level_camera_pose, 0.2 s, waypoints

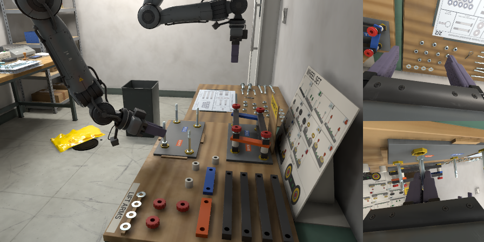R -73 402 881, 83 46 31, -35 0 94, 9. L 227 217 1239, 0 100 0, 19 0 98, 94. Base. Camera 1267, 0 38 92, 100 1 0
R482600470583546531465500594009 L557554560500600500519500598094 B500500500

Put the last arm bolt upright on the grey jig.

R482602470583546531465500594000
